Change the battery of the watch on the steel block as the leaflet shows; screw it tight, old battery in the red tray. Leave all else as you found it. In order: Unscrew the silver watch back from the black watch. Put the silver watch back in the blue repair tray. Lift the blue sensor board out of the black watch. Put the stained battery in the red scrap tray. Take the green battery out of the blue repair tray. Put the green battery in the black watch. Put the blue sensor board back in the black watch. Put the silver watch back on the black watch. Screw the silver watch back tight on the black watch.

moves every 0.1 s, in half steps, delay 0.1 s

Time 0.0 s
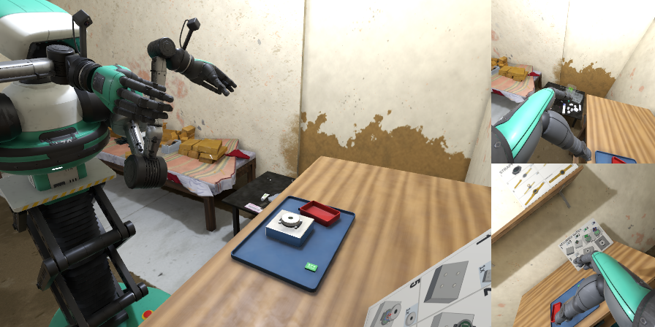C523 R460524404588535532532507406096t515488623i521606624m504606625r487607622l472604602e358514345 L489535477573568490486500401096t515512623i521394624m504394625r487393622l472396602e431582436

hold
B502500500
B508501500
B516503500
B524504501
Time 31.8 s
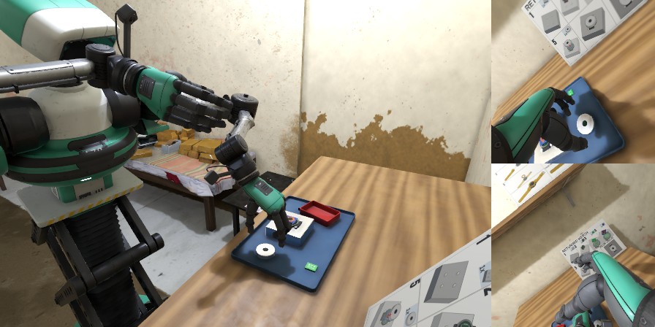C523 R489524386588535533533507406096t515488623i521606624m504606625r487607622l472604602e387514327 L511610399499600502417498555063t515503625i519403626m504446604r490460566l478461560e499555497

Lm501506480
Lm500501492
Li500499500m500501496
hold
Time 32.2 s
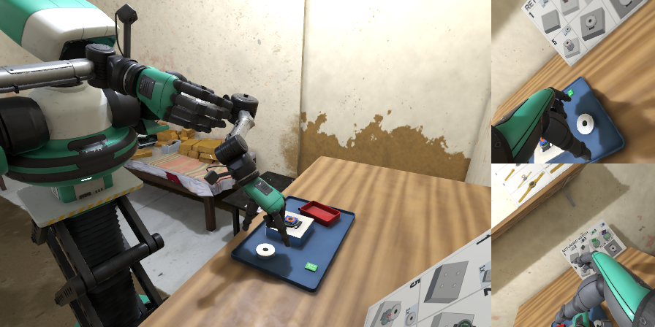C523 R489524386588535533533507406096t515488623i521606624m504606625r487607622l472604602e387514327 L511610399499600502417498555072t515512623i515395624m506456576r490460566l478461560e499555497

hold
L502498502500506500500t500493502i500502501
L506498506498512500500t501487501i500507501
L512496512498524500500t501485500i500512501
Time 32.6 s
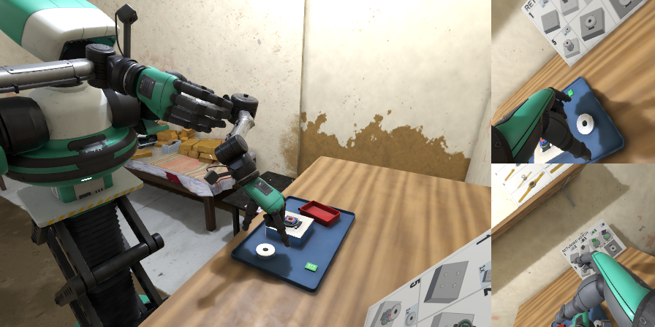C523 R489524386588535533533507406096t515488623i521606624m504606625r487607622l472604602e387514327 L511610399499600502417498556070t515511623i515395624m506456574r490460566l478461560e499555498

L514496516498534502500t500489496i500512499
L517498520498542504500t500491492i500512491
L519498523496546504500t500488484i500513483
L519496523496548504500t501490486i501511485
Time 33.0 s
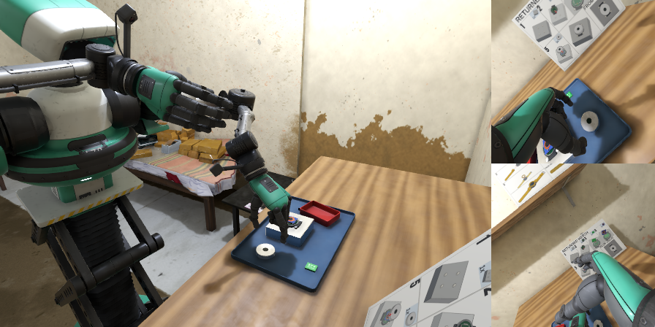C523 R489524386588535533533507406096t515488623i521606624m504606625r487607622l472604602e387514327 L514610403497600501435498576041t516491618i515415620m506456574r490460566l478461560e495550507

L519496521498546504500t500489491i501510492
L519498521498546504500t499499499i500501500r500500499
L519500521498548504500t500501499i500502499r500501500
L521500523498548504500t501497499i501502499r500501500
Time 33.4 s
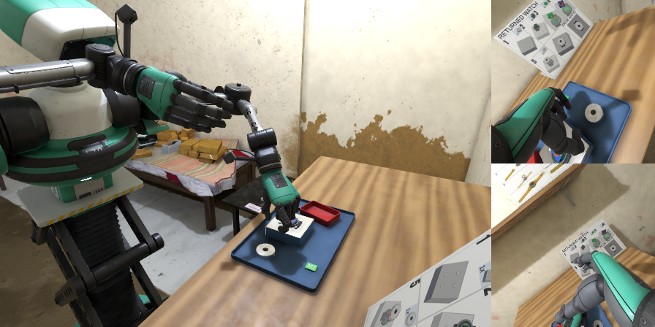C523 R489524386588535533533507406096t515488623i521606624m504606625r487607622l472604602e387514327 L517610406495600501459497591025t516481607i516425608m506456574r490460566l478461560e493548510

L519500521498548504500t501497498i501504498m500500499r500500499
L519500521500548506500t500499500i500502500m499500500r500499500
L519502519500548506500t500501500m499500500
L517502518500548504500t500498500i500503500m500500499r500500499l501500499
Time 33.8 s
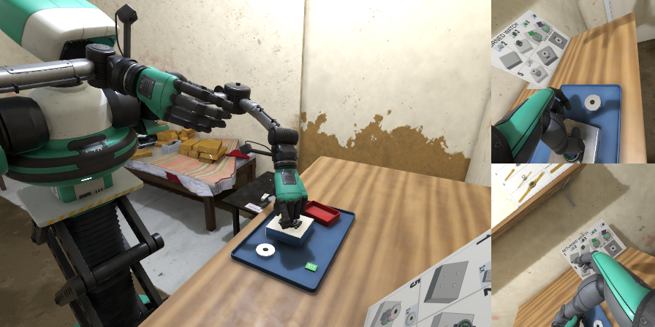C523 R489524386588535533533507406096t515488623i521606624m504606625r487607622l472604602e387514327 L521610411491600502492497600023t516480606i517428607m506456574r490460565l478461560e493548510

L517502520500548504500t500501500i500501500m501500500r499500500l501500500e513506476
L519502521500548504500t500498499i500502499m501500500l500500499
L519504519500548504500t500499500i500498500m500500501r500500501l500500501
L517506518502546504500
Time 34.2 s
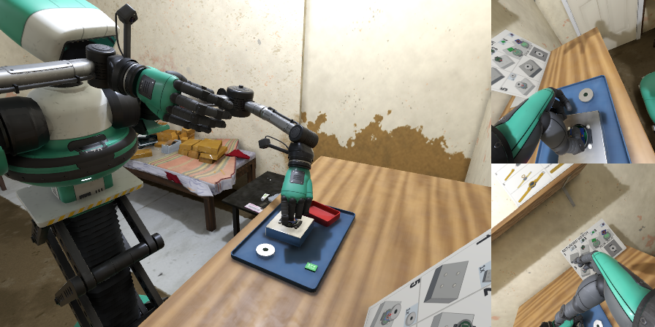C523 R489524386588535533532507406096t515488623i521606624m504606625r487607622l472604602e387514327 L525611415489599505530499596021t516479606i517430607m506456574r490460566l478461559e497551503

L517506518502544504500
L514506514502536502500
L510508512502526502500
L506506508502514500500
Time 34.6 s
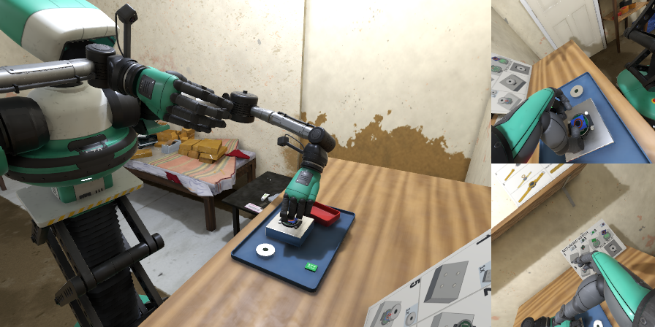C523 R489524386588535533532507406096t515488623i521606624m504606625r487607622l472604602e387514327 L528612419488599509555499583021t516478606i517428607m506456574r490460566l479461560e499554496

L504504502502506500500
L500502500
hold
hold
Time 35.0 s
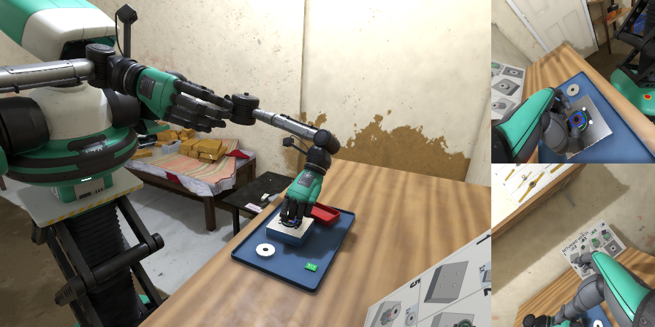C523 R489524386588535533533507406096t515488623i521606624m504606625r487607622l472604602e387514327 L529613420488599510559499581021t516478606i517428607m506456574r490460566l479461560e500554495

hold
L500504500
L500508500
L500512500
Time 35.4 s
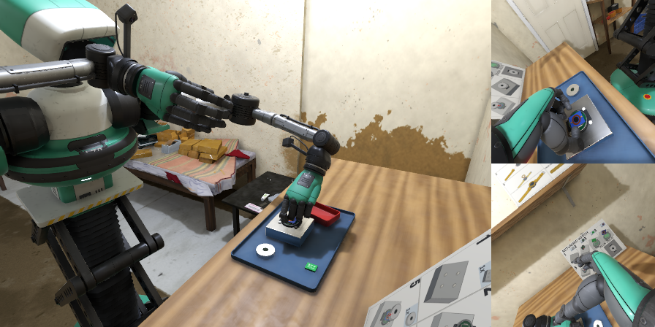C523 R489524386588535533533507406096t515488623i521606624m504606625r487607622l472604602e387514327 L529613420488599510559499581021t516478606i517428607m506456574r490460566l479461560e500554495

L500512502
L498510502
L498506500
hold
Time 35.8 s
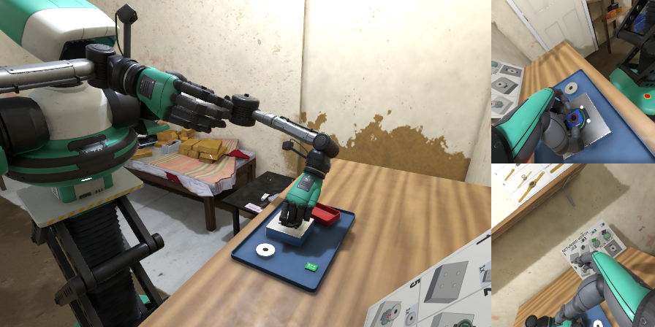C523 R489524386588535533533507406096t515488623i521606624m504606625r487607622l472604602e387514327 L529616420488599510559499581021t516478606i517428607m506456574r490460566l479461560e500555495

hold
L500500500t501497500i500502500
Lt501495500i500505500
hold
Li500504500
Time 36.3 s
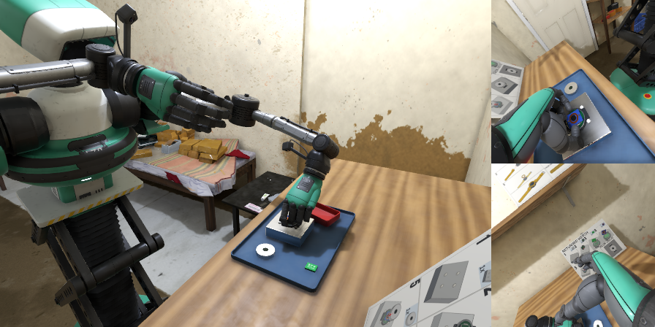C523 R489524386588535533533507406096t515488623i521606624m504606625r487607622l472604602e387514327 L529616420488599510559499581016t517475606i517431607m506456574r490460566l479461560e500555495

Li500505500
Lt500499500
Lt500498500i500505500
Lt500501500i500501500
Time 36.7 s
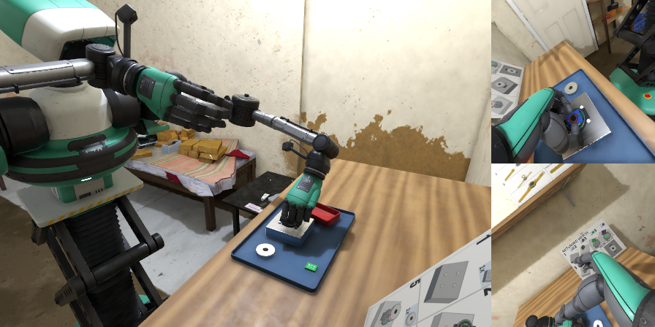C523 R489524386588535533533507406096t515488623i521606624m504606625r487607622l472604602e387514327 L529616420488599510559499581012t517473606i518435608m506456574r490460566l479461560e500555495

Lt500498499i500502499m500500498r500500498l500499498
Lm500500497r500500497l501500497
Lt500496499i500503499m500500497r500500497l501500497
L500498500t500497499m500500497r500500497l501500497
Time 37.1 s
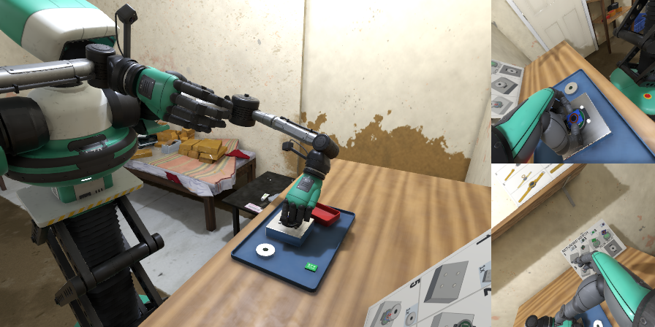C523 R489524386588535533533507406096t515488623i521606624m504606625r487607622l472604602e387514327 L529616420488599510559499581012t517473607i518436608m506456572r490460564l479461558e500555495

L500494500m500500497r500500497
L500488500m500500497l500499498
L500484500
L500482500m500500498r500499499l500499499
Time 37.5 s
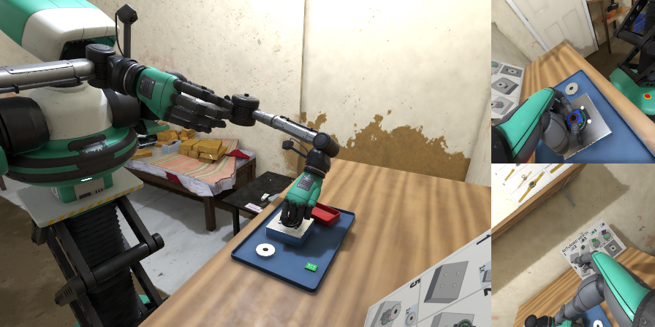C523 R489524386588535533533507406096t515488623i521606624m504606625r487607622l472604602e387514327 L529614420488599510559499581011t517472607i517435608m506456568r490460561l479460555e500555495

L500484500
L500488500
hold
hold
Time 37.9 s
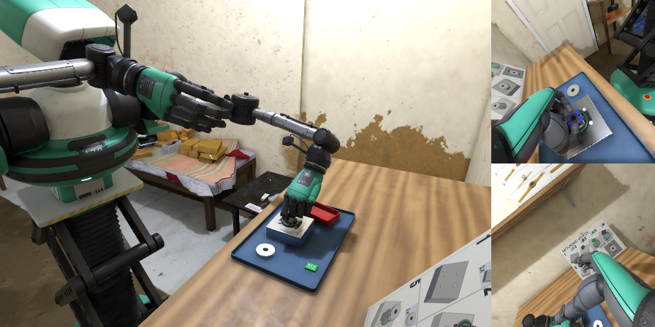C523 R489524386588535533533507406096t515488623i521606624m504606625r487607622l472604602e387514327 L529612420488599510559499581011t517472607i517435608m506456567r490459560l479459554e500554495

hold
L506500502500492500500
L514498504500480500500
L528496507500460500500
L538498509500444500500
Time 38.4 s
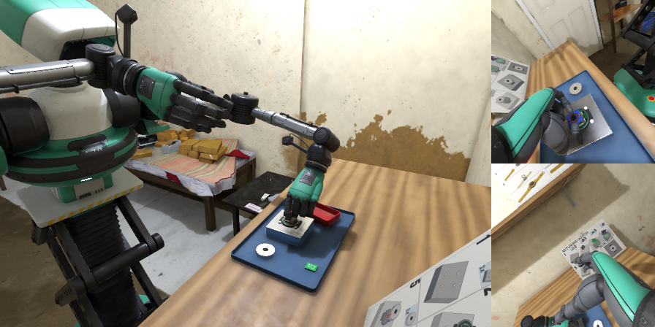C523 R489524386588535533533507406096t515488623i521606624m504606625r487607622l472604602e387514327 L532612420487599509547498588011t517472607i517435608m506456567r490459560l479459554e499553498

L546502511500432498500e485482542
L548508513500430498500e485482540
L544516513498436498500e485486536
L536526509498446500500
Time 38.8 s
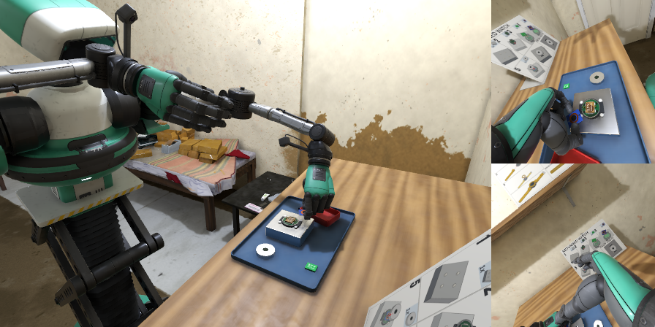C523 R489524386588535533533507406096t515488623i521606624m504606625r487607622l472604602e387514327 L541614422485599503502498600011t517472607i517435608m506456567r490459560l479459554e496551505

L524526507500464500500
L512522502500480500500
L504516502
L500508502500498498500t500499499
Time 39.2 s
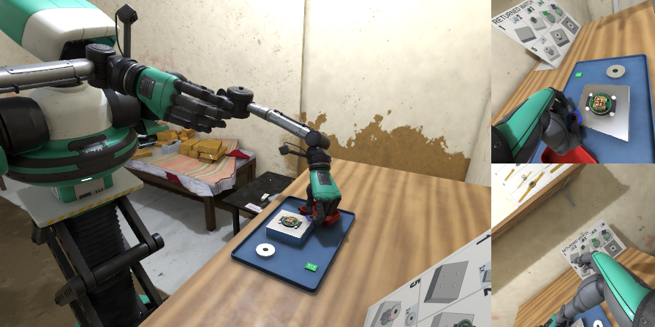C523 R489524386588535533533507406096t515488623i521606624m504606625r487607622l472604602e387514327 L544618423484599500484498599011t517472607i517435608m506456567r490459560l479459554e495551507

L500502500i500501500
Lt500501500i500499500
Lt500502500i500498500
Lt500503500i500497500
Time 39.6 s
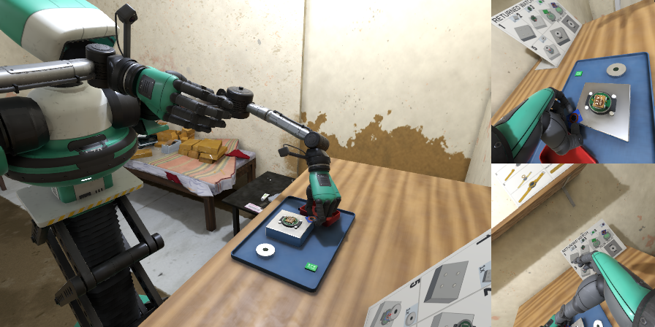C523 R489524386588535533533507406096t515488623i521606624m504606625r487607622l472604602e387514327 L544619423485599500484498599012t517472607i517435608m506456567r490459560l479459554e495551507

Lt499504500i499495500m500500502r500500501l500500501
Lt499504500i499495500m500500504r500500502l500500502
Lm500500505r500501504l500500503
Lt500501500m500500505r500501504l500500502
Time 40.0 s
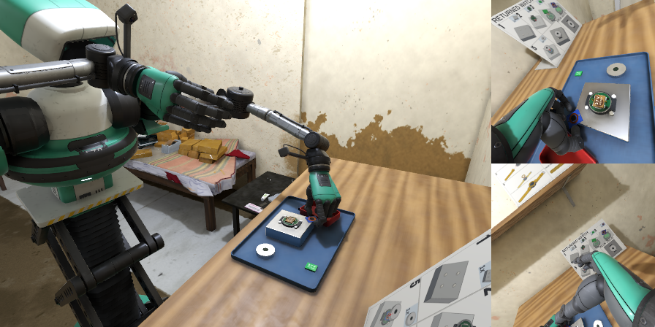C523 R489524386588535533533507406096t515488623i521606624m504606625r487607622l472604602e387514327 L544619423485599500484498599019t516477607i517429608m506457570r490459562l478460556e495551507

L500496500r500500502l500500502
L500492500m500500502r500500502
L500488500
L500486500l500501501
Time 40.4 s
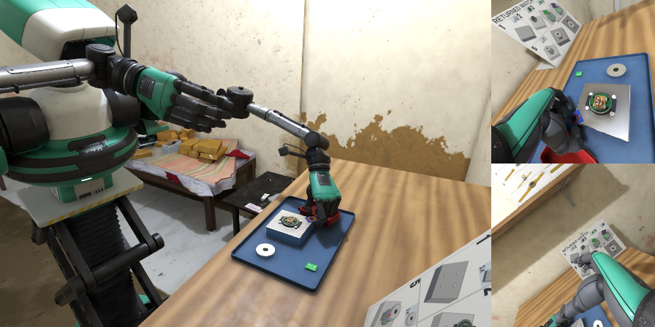C523 R489524386588535533533507406096t515488623i521606624m504606625r487607622l472604602e387514327 L544618423485599500484498599020t517478607i517429608m506457574r490460566l478460558e495551507

L500488500l501501502
L498490500
hold
hold
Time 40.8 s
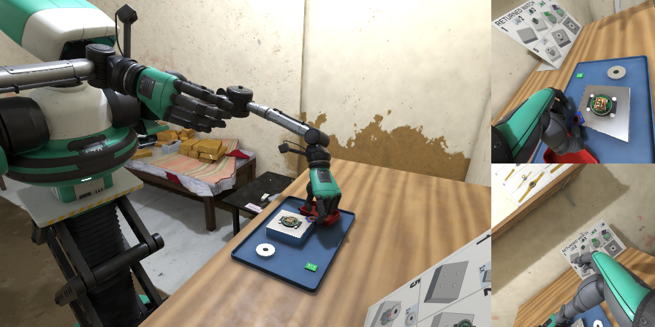C523 R489524386588535533533507406096t515488623i521606624m504606625r487607622l472604602e387514327 L544616423485599500484498599020t517478607i517429608m506457574r490460566l479461560e495550507

hold
L494496498500510500500
L486492496500522500500
L472484493500540500500
L462482491500556500500
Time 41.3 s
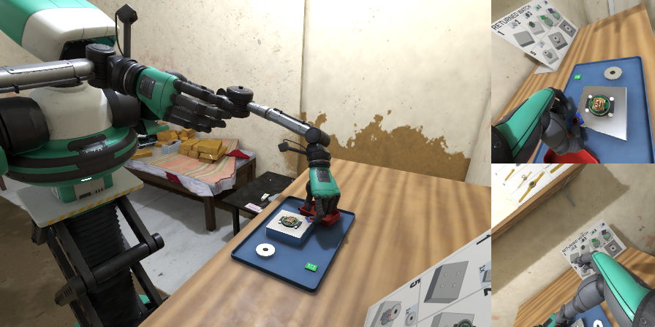C523 R489524386588535533533507406096t515488623i521606624m504606625r487607622l472604602e387514327 L543615423485599501491498600020t517478607i517429608m506457574r490460566l479461560e495550507

L454484489500568502500
L450490487500572502500
L454498489500566502500e515508458
L464504491500554500500
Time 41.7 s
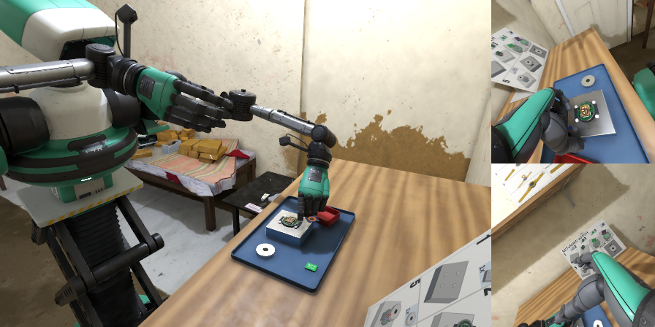C523 R489524386588535533532507406096t515488623i521606624m504606625r487607622l472604602e387514327 L534612421486599507534499594020t517478607i517428608m506457574r490460566l479461560e498553501

L476508495502534500500
L488508498502518500500
L496504500
hold
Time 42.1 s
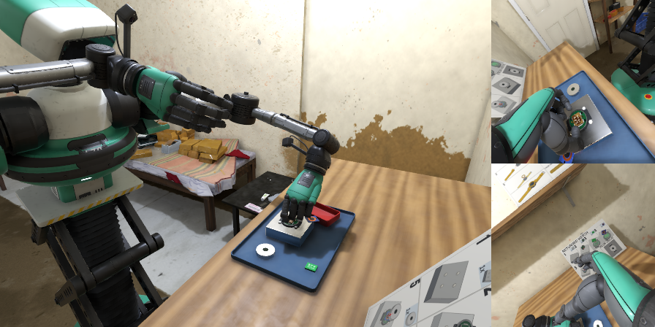C523 R489524386588535533533507406096t515488623i521606624m504606625r487607622l472604602e387514327 L529613420488599511559498581020t517478607i517428608m506457574r490460566l479461560e500554495

hold
hold
L498502500
L498508500
L500512500
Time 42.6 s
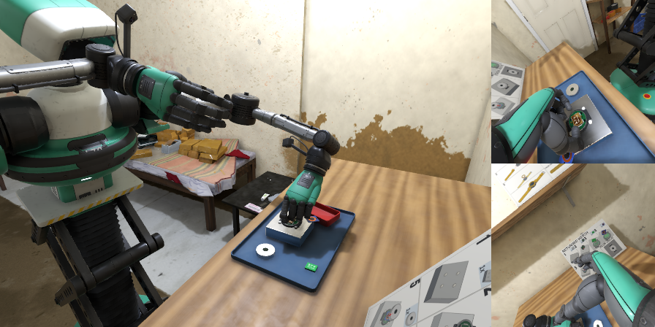C523 R489524386588535533533507406096t515488623i521606624m504606625r487607622l472604602e387514327 L529614420488599511559498581020t517478607i517428608m506457574r490460566l479461560e500554495

L500512500
L500508500
L500506500
hold
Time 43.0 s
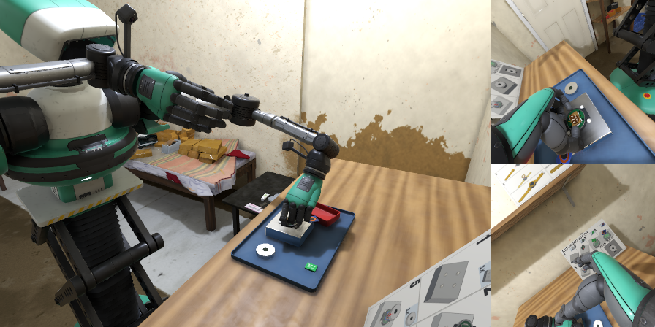C523 R489524386588535533533507406096t515488623i521606624m504606625r487607622l472604602e387514327 L529616420488599511559498581020t517478607i517428608m506457574r490460566l479461560e500555495

hold
Lt500497500i500503500
Lt501495500i501506500
hold
Li501506500
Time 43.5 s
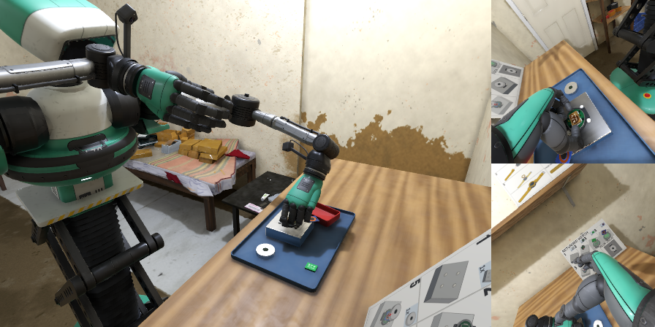C523 R489524386588535533533507406096t515488623i521606624m504606625r487607622l472604602e387514327 L529616420488599511559498581015t517474607i517433608m506457574r490460566l479461560e500555495

Lt500498500i501506500
Li501506500
Lt500502499i500501499
Lt500499498i500503497m500500499r500500498l500500498
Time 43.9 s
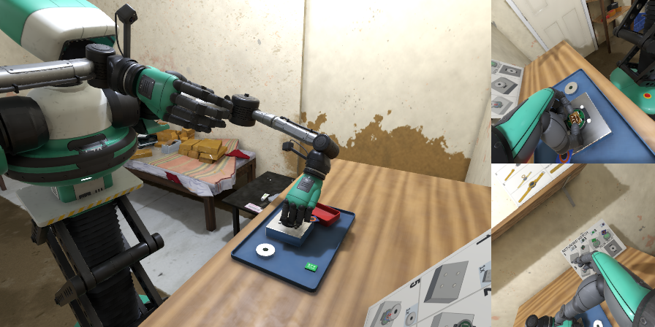C523 R489524386588535533533507406096t515488623i521606624m504606625r487607622l472604602e387514327 L529616419488599511559498581011t517473607i518437609m506457574r490460566l479461560e500555495

Li500503498m500500497r500500497
L500498502t500497500i501504499l500500497
L500494500m500500497r500500497
L498490500m500500497l500500498
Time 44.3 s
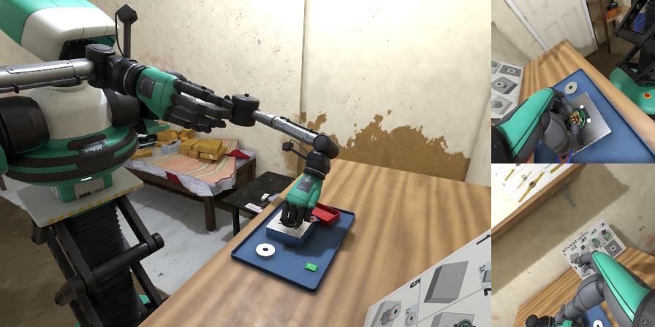C523 R489524386588535533533507406096t515488623i521606624m504606625r487607622l472604602e387514327 L529616420488599511559498581011t517472606i518437609m506457571r491460563l479460557e500555495

L498484500m500500497r500499498l500500498
L500482500
L500482500
Lt500499498m500499499r499499498l500499499
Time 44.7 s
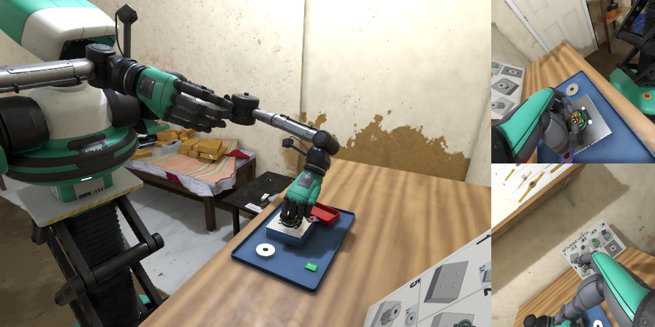C523 R489524386588535533533507406096t515488623i521606624m504606625r487607622l472604602e387514327 L529613420488599511559498581011t518472607i518437609m506457568r491459561l479460555e500554495

hold
hold
hold
L504496504500490500500
